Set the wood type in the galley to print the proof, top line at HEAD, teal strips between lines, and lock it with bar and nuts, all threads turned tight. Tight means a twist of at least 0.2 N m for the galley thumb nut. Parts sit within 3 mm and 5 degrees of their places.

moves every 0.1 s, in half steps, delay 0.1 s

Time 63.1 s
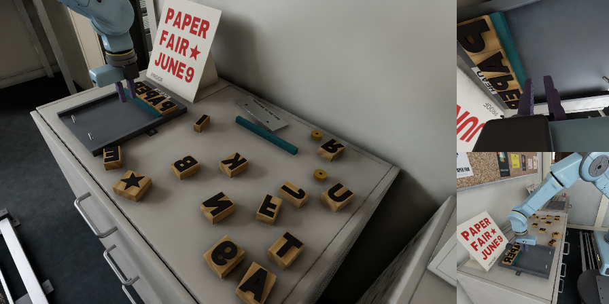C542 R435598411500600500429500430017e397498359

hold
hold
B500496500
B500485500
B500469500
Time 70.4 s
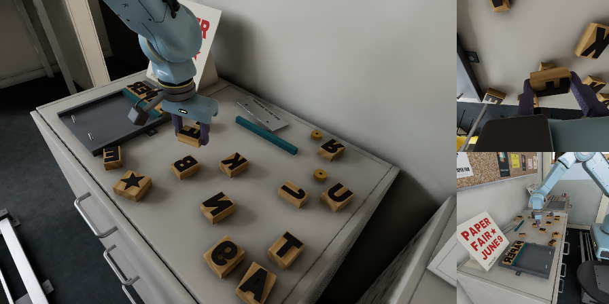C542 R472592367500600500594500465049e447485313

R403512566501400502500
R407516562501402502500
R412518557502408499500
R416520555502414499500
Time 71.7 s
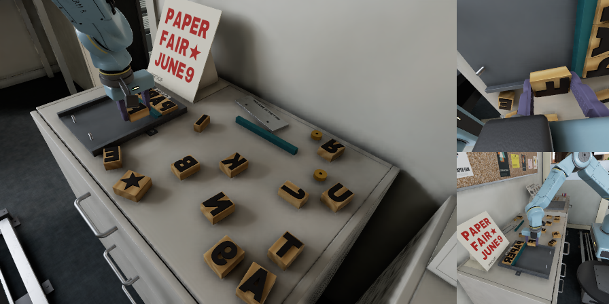C542 R439599389499600500571501570049e441495327

R501524502
R500526500
R501522497
R505516496
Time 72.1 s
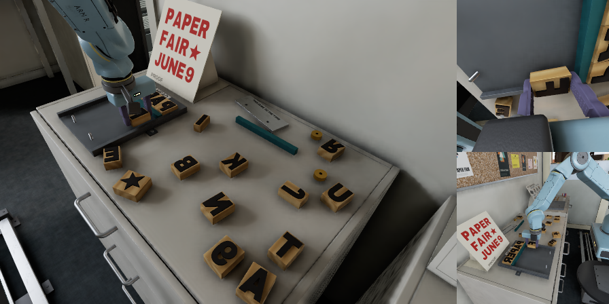C542 R439603389499600501571500570049e441497329

R503508496
R502504499
hold
hold
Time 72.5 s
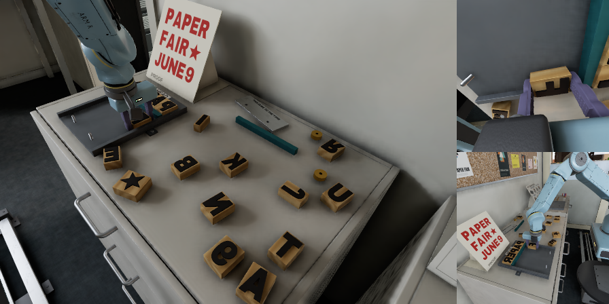C542 R440606389499600501571500570049e442498330

R500500500500500500510
R500500500500500500505
hold
hold
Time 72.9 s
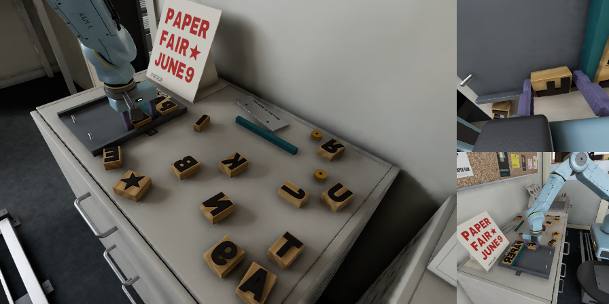C542 R440606389499600501571500570056e442498330

R500498500
R499494498
R498488496
R499478498
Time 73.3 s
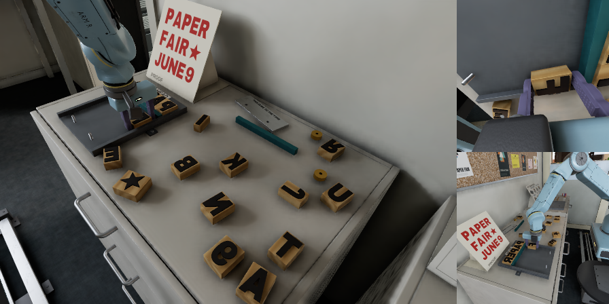C542 R440605388499600501571500570055e442498329

R501470497500502500500
R515470484500514500500
R530472466500530500500
R551476440500554500500
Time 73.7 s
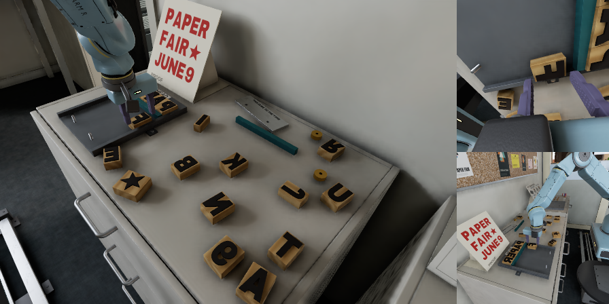C542 R442599386500600501576500565055e441494326

R568480419498576501506
R578482408498590501500
R582484406500594500500
R580488407500594500500
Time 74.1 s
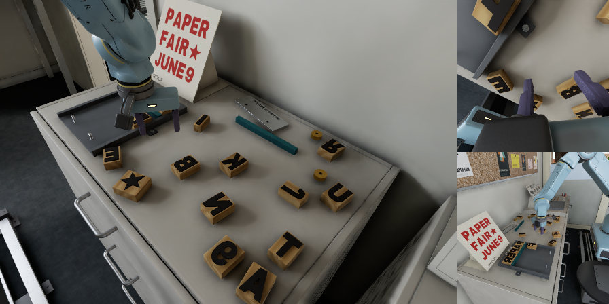C542 R457595368500600501599500512061e443485316

R583492403498594501500
R580494407498590501500
R582496406500592500500
R584500402500594500500
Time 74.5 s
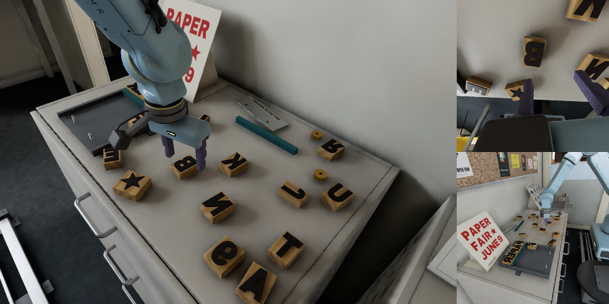C542 R475593348499600501583501444061e446479306

R583504403498592501500
R581506404498592501500
R581508404498594501500
R580512407498594501500
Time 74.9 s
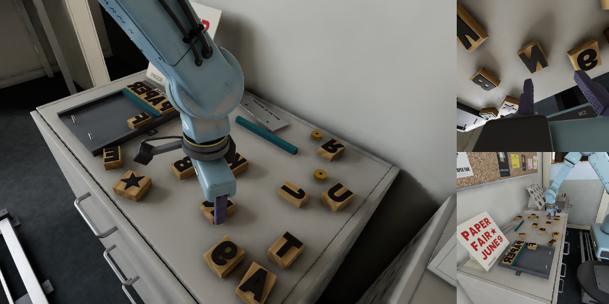C542 R493594327499600501526501403061e452478299

R577516410497592499500
R572518415499586498500
R565518423499574498500
R548518442500550500500
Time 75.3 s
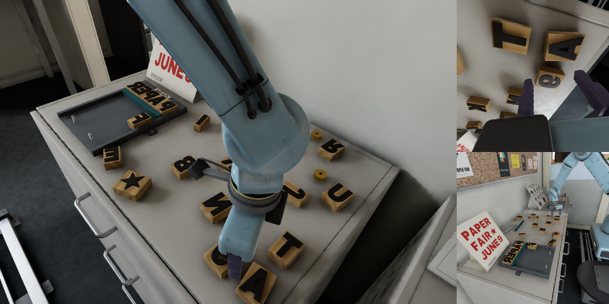C542 R509597307500600500460500408061e460481296

R530516466500524500500
R513508485500508500500
R503502496
R500500500
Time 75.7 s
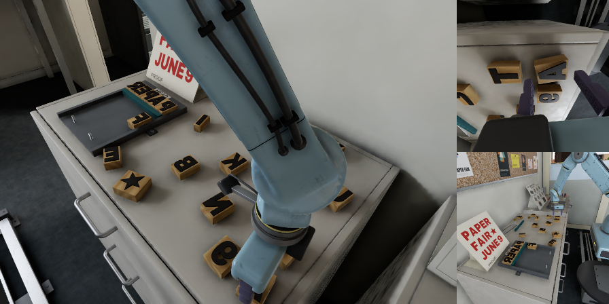C542 R515600301499600501444500417061e466484294

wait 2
R498508496
R497518493
R497530495
R497534499
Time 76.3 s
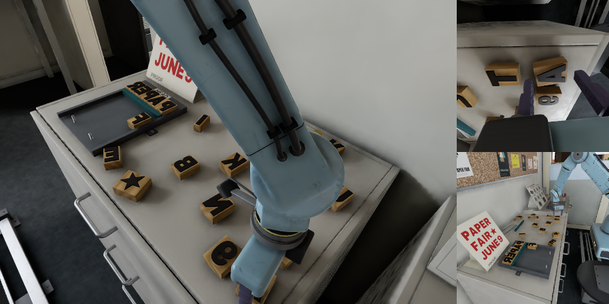C542 R515602300499600500444500417061e467485294

R497526499
R498516496
hold
R500502500
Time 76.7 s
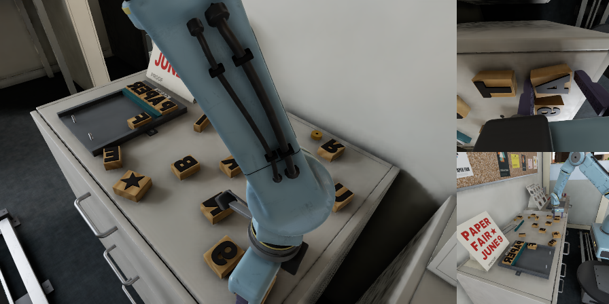C542 R514607299499600500444500417061e470488294

hold
hold
R500500500499500498482
hold
R500500500500500500500
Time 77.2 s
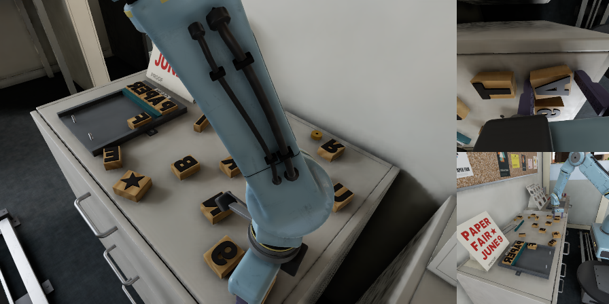C542 R514608299500600500444500417060e470488295

hold
hold
hold
R500492500
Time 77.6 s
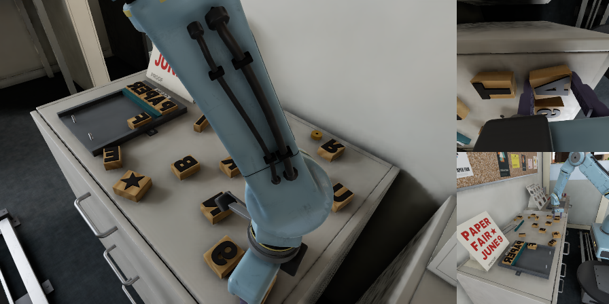C542 R514608299500600500444500417050e470488295

R500482500500500500490
R500470500
R500462500
R492462511
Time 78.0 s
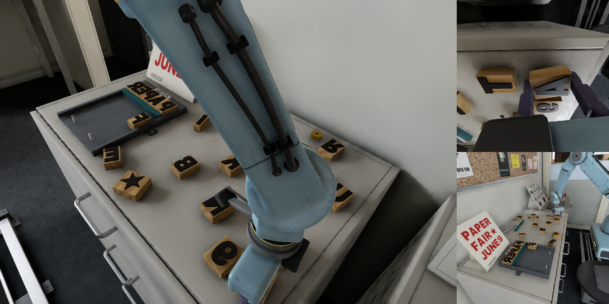C542 R514604299500600500444500417049e468486294

R478468533500502500500
R459476559
R442478587500504500500
R428480605500506500500
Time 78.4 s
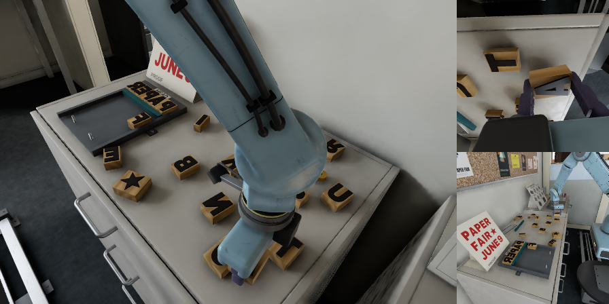C542 R511598304500600500443500418049e460482297

R426484610500506500500
R423488612500506500500
R423492614500506500500
R423494614500506500500
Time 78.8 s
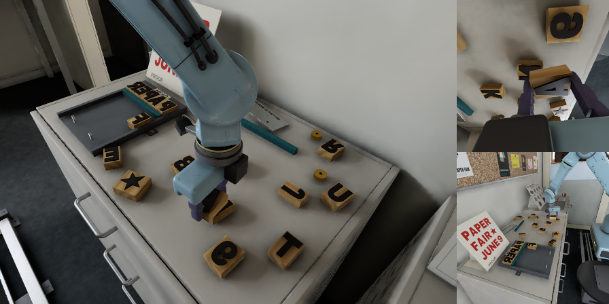C542 R495594326500600500440500420049e445480308

R424496611500506500500
R424498611503506501500
R423502614503506501500
R424506611500506500500
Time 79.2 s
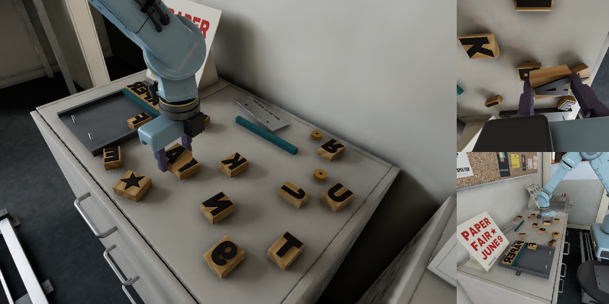C542 R476592354500600500436500423049e431483319

R421508613500506500500
R424510611502506499500
R426514610502506499500
R427516608500506500500
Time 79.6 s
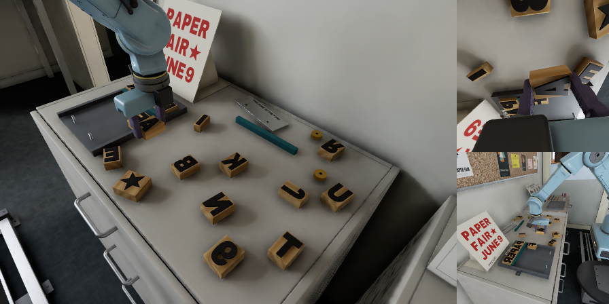C542 R459594379500600500432500427049e419491331

R432518603500506500500
R444516586
R461514558
R481506529503502501500
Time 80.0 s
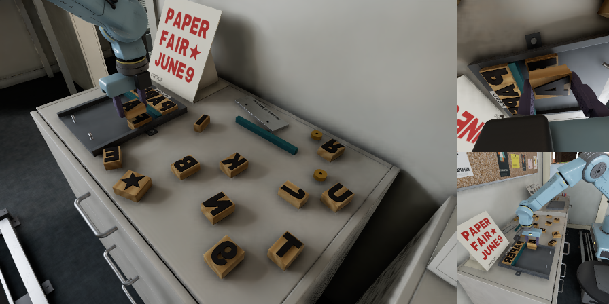C542 R444598400500600499429500429049e410503341

R493504512
hold
hold
hold
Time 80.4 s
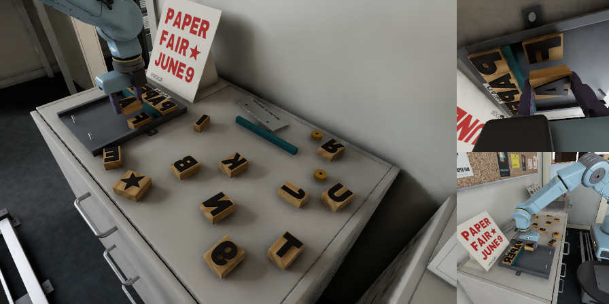C542 R441599404500600501428500430049e409506343

hold
R502508499497498499500
R502516499
R502524499
R499524498
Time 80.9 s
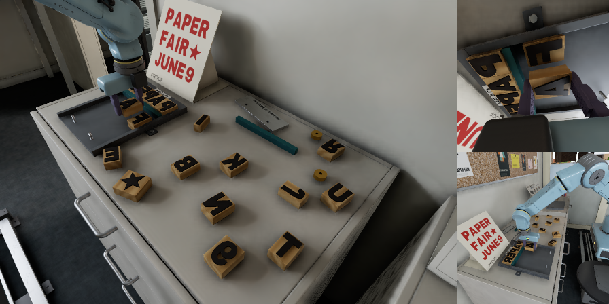C542 R442600404500600500429500430049e409507343

R501524497
R503520496
R505514496
hold
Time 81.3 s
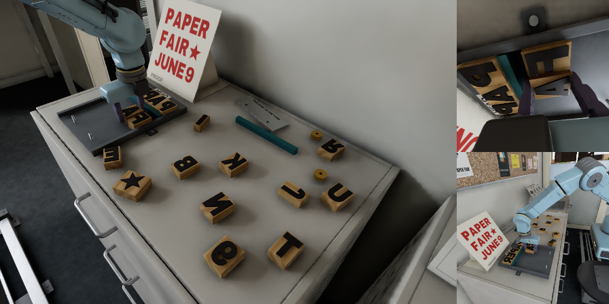C542 R442605404500600500429500430049e409509345

hold
hold
R502502499500500500510
R502502499500500500505
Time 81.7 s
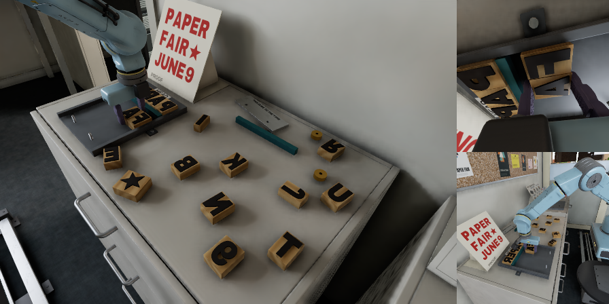C542 R442606404500600500429500430050e410509345

hold
hold
R498496501
R501492502
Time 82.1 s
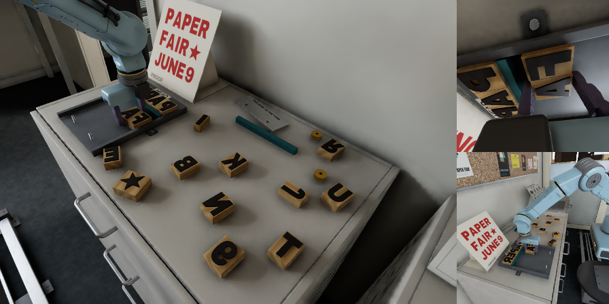C542 R442606403500600500429500430055e410510345

R501482502
R503472501
R509466500500498500500
R529466500500494500500
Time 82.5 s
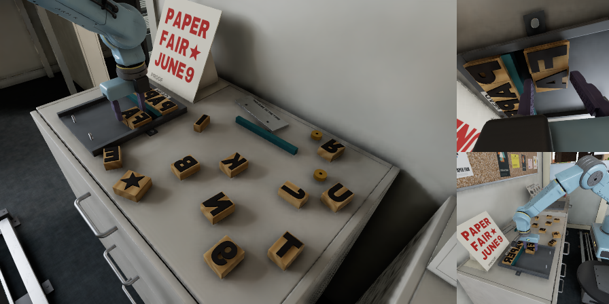C542 R443603404500600500429500430055e410508344

R556474498500488500500
R587480496500480500500
R608488495500474500506
R617498495500472500500
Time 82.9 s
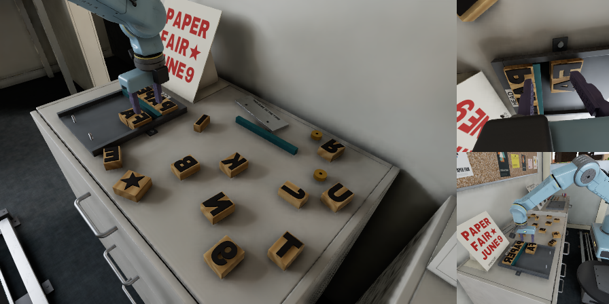C542 R457596403500600500438500422055e417506342

R613508495500474500500
R605514497500474500500
R584518495500480500500
R555516498500490500500
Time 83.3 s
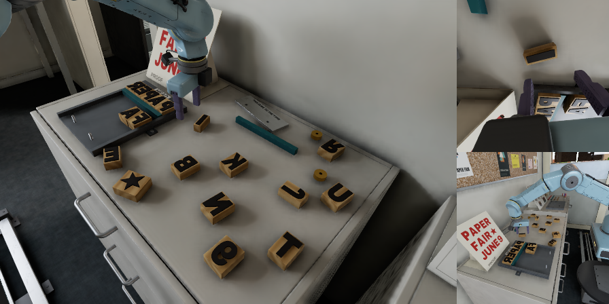C542 R481598402500600500455500411061e435513342

R527510501502496499500
R511506499
hold
R500500500500500500500
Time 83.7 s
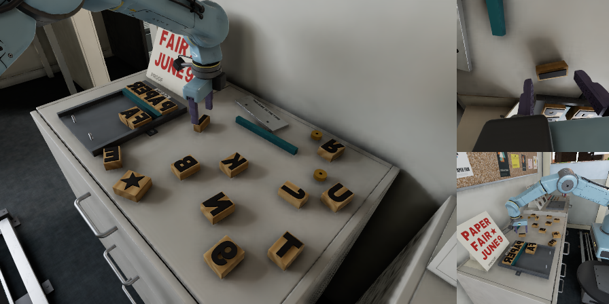C542 R486600402500600500457500410061e441517342

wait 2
R496508497
R495518494498500501500
R496528495
R498534496
